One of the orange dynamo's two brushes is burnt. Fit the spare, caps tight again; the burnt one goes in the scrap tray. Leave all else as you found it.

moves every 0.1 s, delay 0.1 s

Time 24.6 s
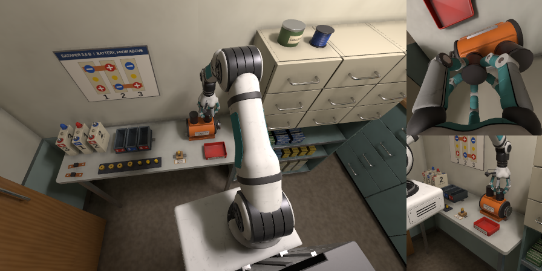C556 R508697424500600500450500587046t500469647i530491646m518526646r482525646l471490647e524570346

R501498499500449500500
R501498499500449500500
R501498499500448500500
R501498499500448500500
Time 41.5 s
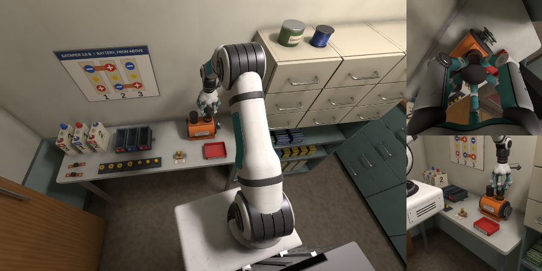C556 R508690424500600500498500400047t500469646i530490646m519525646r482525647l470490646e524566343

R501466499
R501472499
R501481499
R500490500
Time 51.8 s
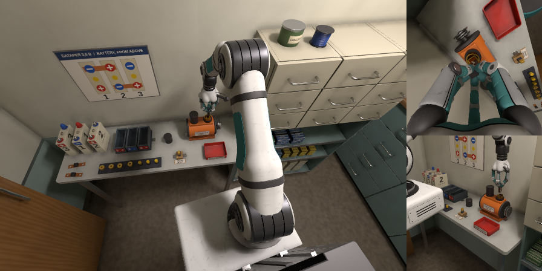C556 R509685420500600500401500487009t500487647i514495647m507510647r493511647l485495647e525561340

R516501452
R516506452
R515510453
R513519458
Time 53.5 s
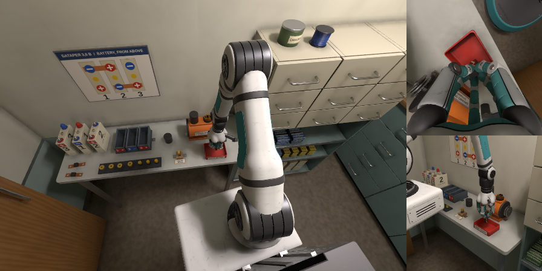C556 R520720385500600500401500487009t500487647i514495647m507510647r493510647l486495647e527565343

R501517499
R501521500
R501520499
R501515499
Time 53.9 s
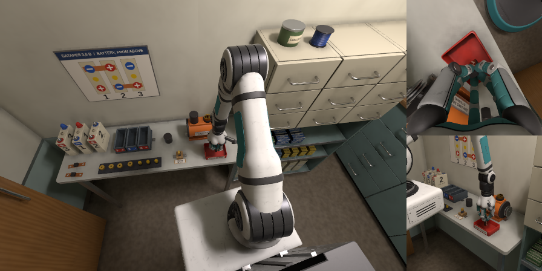C556 R520726385500600500401500487009t500487647i514495647m507510647r493510647l486495647e527570346

R500509499m495489494r505488493
R500503499
hold
R501499499
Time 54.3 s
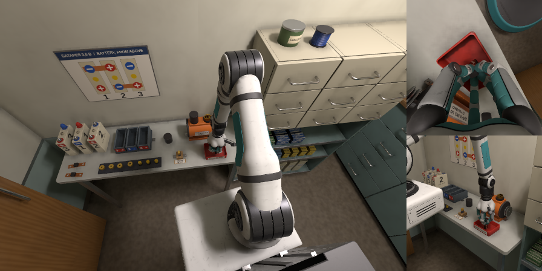C556 R520731385500600500401500487009t500487647i514495647m507510647r493510647l486495647e526573349

hold
Rt500507496i490503494m496492495r504491495l511503494
Rt500502498i497501498m499497498r501497498l504501498
Rt500499500i501500500m500501500r500501500l499500500
hold
Rm501501500r499501500l499500500
Rt500499500i501500500
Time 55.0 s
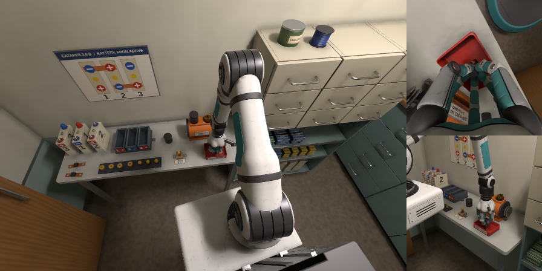C556 R520731385500600500401500487013t500485647i516494647m508512647r492512647l484494648e526573349

Rt500497500i503499500m502502500r498502500l497499500
Rt500493499i507498499m505506499r495506499l494498499
Rt500491499i508497499m506508499r494508499l492498499
Rt500493500i506498500
Rl497499500
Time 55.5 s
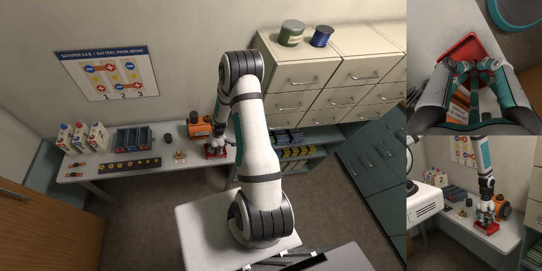C556 R520731385500600500401500487028t500477646i523492646m512517646r488517646l478493646e526573349

Ri500500501
R501498500i500501500
R501490499
R499481499
R489474498
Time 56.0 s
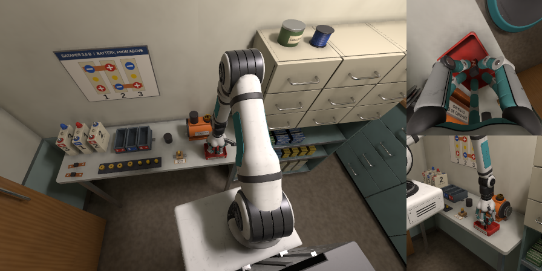C556 R520730385500600500401500487034t500475647i524492647m514520646r486520646l476492647e526572348

R476473497
R463484495
R454497494
R450502495
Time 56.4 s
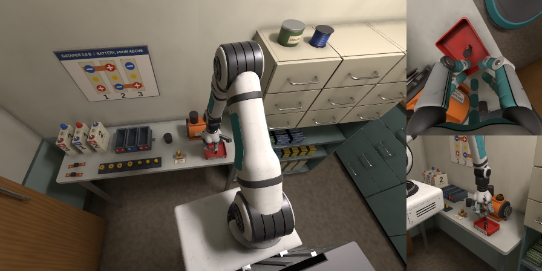C556 R510720384500600500401500487034t500475647i524493647m514520646r486520646l476492647e521565342

R451502494
R452502494
R452502494
R453502494
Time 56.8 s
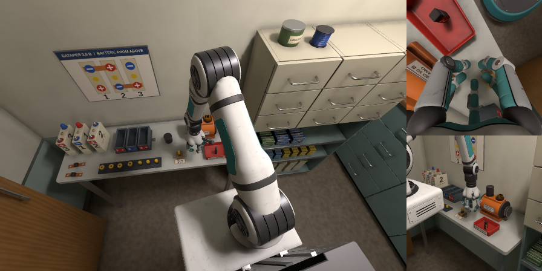C556 R488722382501600500401501487034t500475647i524493647m514520646r486520646l476492647e508568339

R456501495
R466500496
R478500497
R490500498
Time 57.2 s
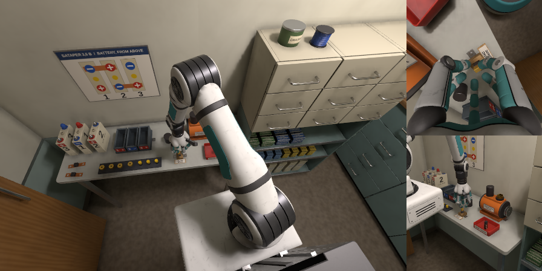C556 R470722379501600500401501487034t500475647i524493647m514520646r486520646l476492647e498571336

hold
hold
hold
hold
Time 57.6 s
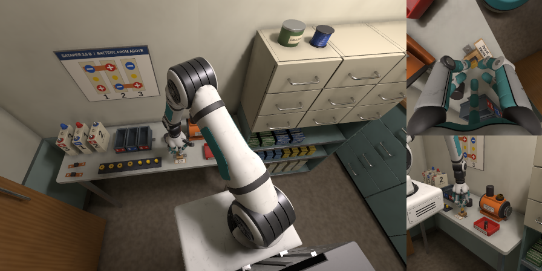C556 R466723379500600500401500487034t500475647i524493647m514520646r486520646l476492647e496572336

R501506500t500502499i498500499m499499499r500499499l502501499
R501513501t500505498i494502498m496495498r503495498l506502498
R501517501t500501500i499500500m500499500r500499500l501500500
R501517500t500503499i496501498m498497498r502497498l504501498
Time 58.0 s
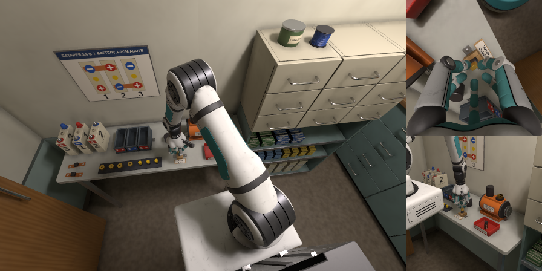C556 R466726379500600500401500487030t500477646i522493646m513519646r486519645l478493646e495575337

R502513499t500498501i502499501m501502501r499501501l498500501
R501508500
Rr499502502
R501500499m501501501
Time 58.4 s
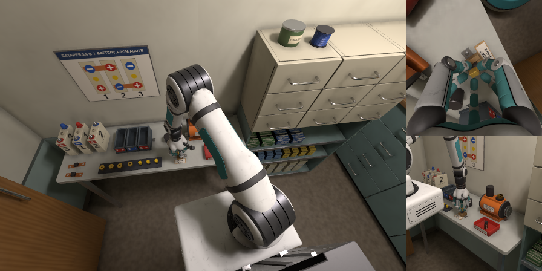C556 R466732380500600500401500487029t500477646i521493646m513518646r487518646l479493646e494580339

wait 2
Rt500501500i499500500m499499500r501498500l501500500
Rt500505500i496501500m497496500r503496500l504501500
Rr503496500
Rt500505500i496502500m497496500r503496500l504501500
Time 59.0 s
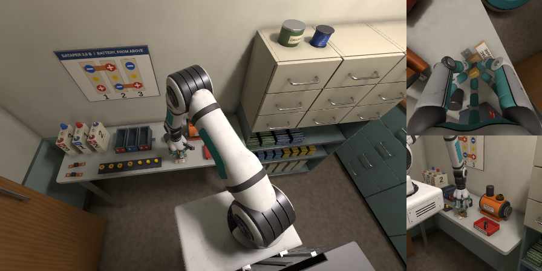C556 R466732379500600500401500487028t500478646i521493646m513518647r487518647l479493646e494580339

Rt500505500i496502500m497496500r503495500l504501500
Rt500505500i496502500m497496500r503495500l504501500
Rt500505500i495501500m497496500r503495500l505501500
Rt500505500i495501500m497495500r504495500l505501500
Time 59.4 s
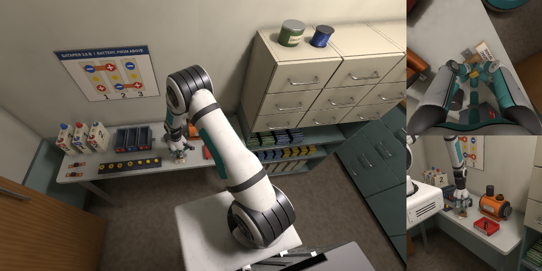C556 R466732379500600500401500487016t500485647i517495647m510513647r491513647l483495647e494580339

Rt500501499i498500499m499498499r502498498l501501499
Rt500503497i494502496m496495496r504494495l506502496
Rt500507495i489503493m494491493r506491492l510503493
Rt500509495i487504493m493490493r507489493l512504493
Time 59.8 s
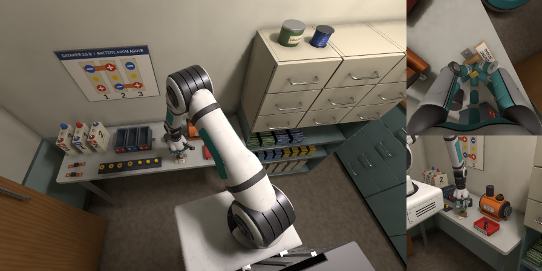C556 R466732379500600500401500487012t500486647i516495647m508512647r492511647l485495647e494580339

R501497500i488504493m494491494r506490494
R501490499
R501479499m495491494
R501467500
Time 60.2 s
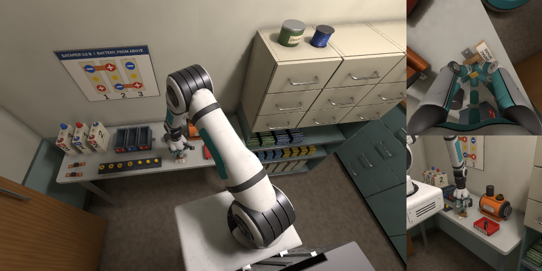C556 R467731379500600500401500487010t500487646i515495646m507511646r493510646l486495646e494578339

R501458500
R502450499
R502445499
R503444501
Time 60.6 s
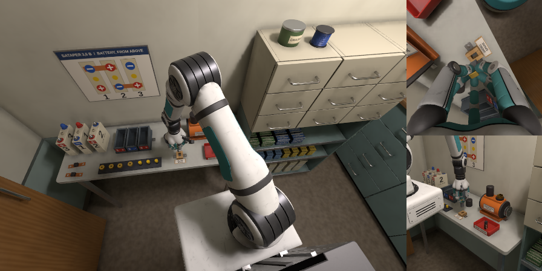C556 R467713379500600500401500487009t500487646i515495646m507511646r493510646l486495646e499566332

R505445504
R512449512
R520455520
R529467529m496491495r505490494l512502494
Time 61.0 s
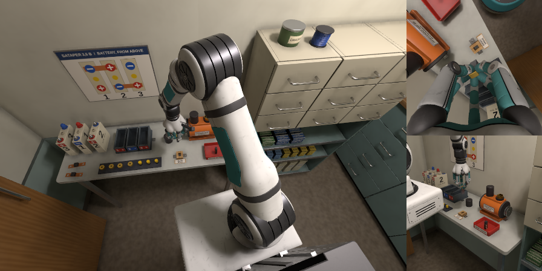C556 R469690382500600500401500487009t500487646i515495646m507511646r493510646l486495646e507552323

R535479535
R538490538
R539497539
R539499539
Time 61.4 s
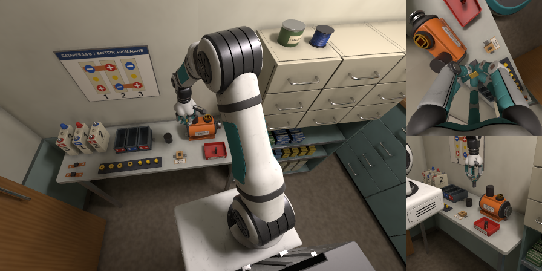C556 R483679397500600500401500487010t500487646i515495646m507511646r493510646l486495646e515551326

R540499539
R540499539
R538502537
R529514528
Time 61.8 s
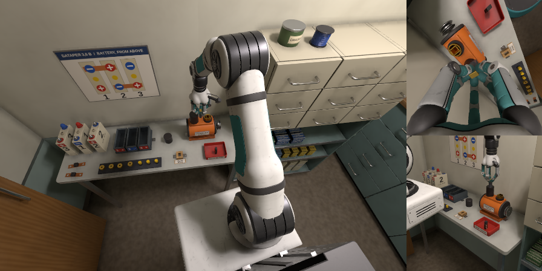C556 R500679415500600500401500487010t500487646i515495646m507511646r493510646l486495646e522557335

R518524517
R509522507i488503493m497491495r504490494
R503513502
R500505499
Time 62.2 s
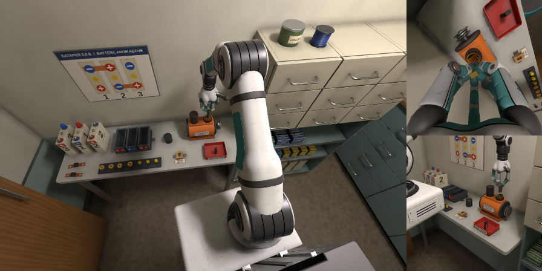C556 R509688423500600499401500487010t500487646i515495646m507511646r493510646l486495646e525565342

hold
hold
R501499499
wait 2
R500501499500498500500
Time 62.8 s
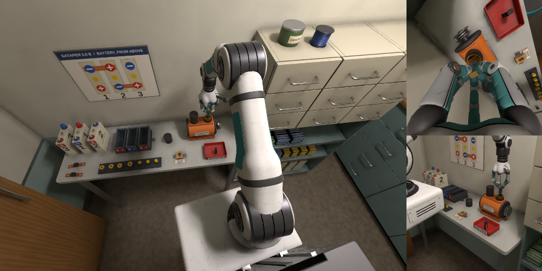C556 R509689424500600500401500487010t500487646i515495646m507510646r493510646l486495646e524566343

R500503499500496500500
R500504500i487503493r503490495l512503493
R501503500
R501504499
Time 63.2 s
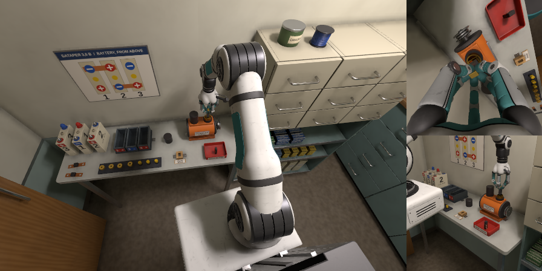C556 R508691424500600500401500483010t500487646i515495646m507510646r493510646l486495646e524567344

R501504499
R501502499
hold
R501499499
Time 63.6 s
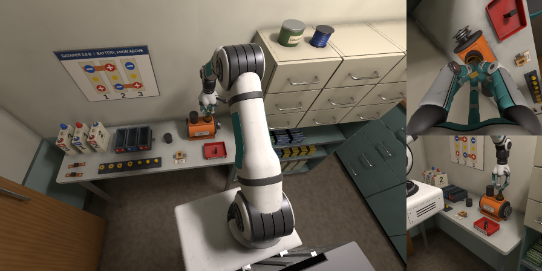C556 R508693424500600500401500483010t500487646i515495646m507510646r492510646l486495646e524568344

hold
R501500499
R501504499
R501509499
R501511499t500509495m498492496l513503493
R501510499
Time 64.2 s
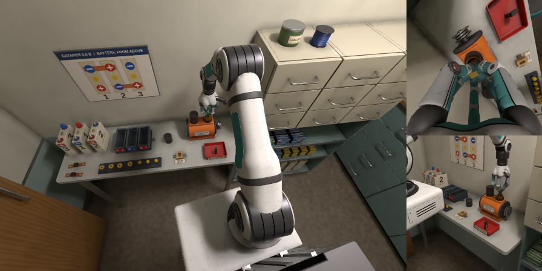C556 R508695424500600500401500483010t500487646i515495646m507510646r492510646l486495646e524569345

R501508499
R501506499
hold
R501500499
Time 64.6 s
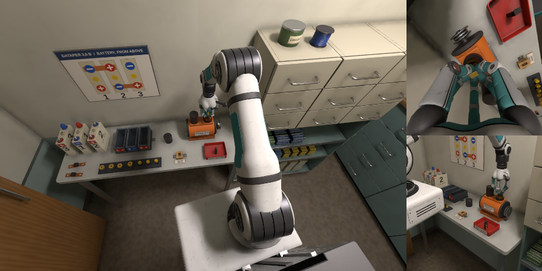C556 R508699424500600500401500483010t500487646i515495646m507510646r492510646l486495646e524571347

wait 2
Rt500504498i493501497m499496498r501495498l506501497
R501500499500499500500t500501500i499500500m500499500r500499500l501500500
Rt500499500i501500500m500501500r500501500l499500500
Rm501501500r499501500
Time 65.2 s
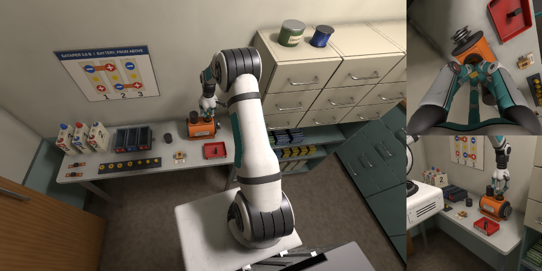C556 R508699424500600500402500482011t500486647i516495647m508511646r492511647l485495647e524571347

Rt500499499i501500499l499500499
R501500499500499500500t500499500m501501500r499501500
Rt500495500i505498500m504504500r496504500l495498500
Rt500491500i509497500m507508500r493509499l491497500
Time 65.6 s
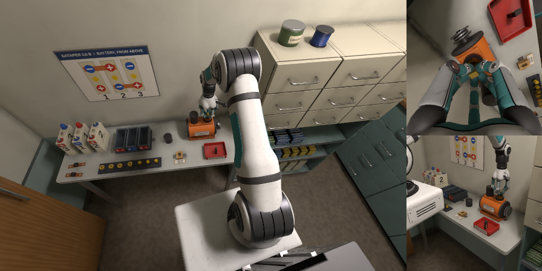C556 R508699424500600500402500482014t500485646i517495646m508513646r491512647l483495646e524571347

R501499499500499500500t500489500i511496500m508510500r492510499l489496500
R501497500t500488500i511496500m508510500r493511500l489496500
R501488500t500488501i511496501m507510501r493510501l489496501
R499478499t500488501i511496501m507510501r493510501l489497501
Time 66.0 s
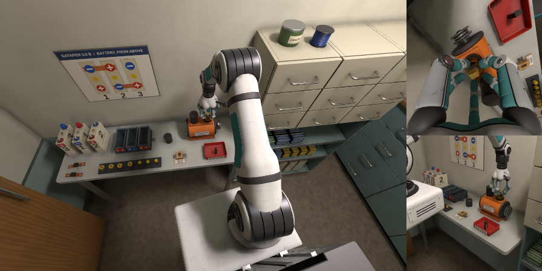C556 R508699424500600500402500481041t500471646i528491646m517523646r483523646l472490646e524571347

R489472495t500492500
R476471493i504499500m503504500l496499500
R463481490
R453494487
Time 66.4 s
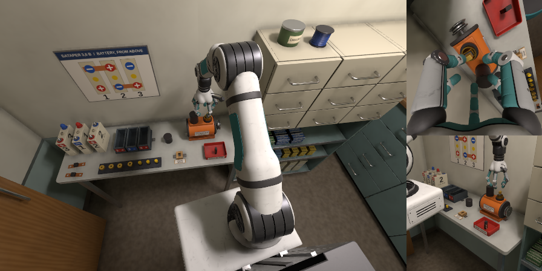C556 R501687422500600500402500481061t500461646i537488647m522531647r478531647l463488647e522565342

R449499486
R449499486
R450499486
R450500485
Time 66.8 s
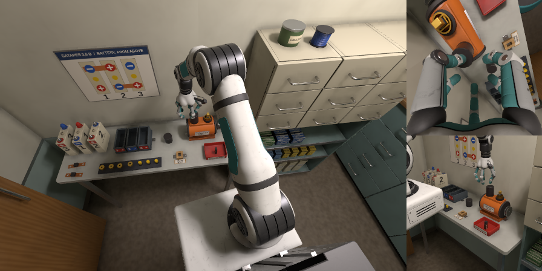C556 R478687416501600500402501481061t500461646i537488647m523531647r477531647l463488647e512565339

R450502485
R451505487
R456516488
R464529489
